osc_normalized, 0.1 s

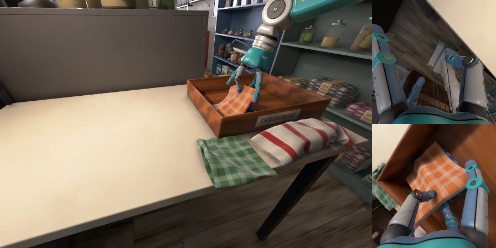R 451 -443 95, 8 30 -95, -25 -92 -31, 0, tips 0 -2 121, 75 0 122, 0 12 120, -75 0 122. L 323 364 160, 1 -1 -100, 95 -32 1, 58, tips 0 35 123, 97 0 108, 0 -36 123, -96 0 108. Base. Head -31 35. Camera 151 -46 287, 69 -43 -58, -52 -85 0

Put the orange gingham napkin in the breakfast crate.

[-0.007, -0.020, -0.013, 0.000, 0.000, 0.000, 1.00, 0.000, 0.000, 0.000, 0.000, 0.000, 0.000, 0.000, 0.000, 0.000, 0.000, 0.000, 0.000, 0.000, 0.000, 0.000, 0.000, 0.000, 0.000, 0.08, 0.000, 0.000, 0.000, 0.000, 0.000, 0.000, 0.000, 0.000, 0.000, 0.000, 0.000, 0.000, 0.000, 0.000, 0.000, 0.000, 0.000]
